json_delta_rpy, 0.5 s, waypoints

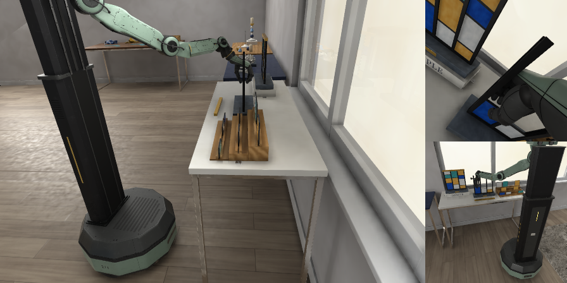R 660 555 946, 7 1 -100, 99 15 7, 20, tips 19 36 149, 27 75 150, 5 75 150, -17 76 145. Base. Camera 876 -1089 1381, -23 86 -46, 97 23 -5

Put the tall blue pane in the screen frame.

{"arm": {"position": {"x": -58.2, "y": -8.5, "z": 45.1}, "grip": 0.18, "thumb": {"thumb_x": 0.1, "thumb_y": 0.0, "thumb_z": -0.7}, "index": {"index_x": -0.1, "index_y": -0.1, "index_z": 0.0}, "middle": {"middle_x": 0.0, "middle_y": 0.1, "middle_z": 0.0}, "ring": {"ring_x": 0.0, "ring_y": 0.1, "ring_z": 0.0}}}
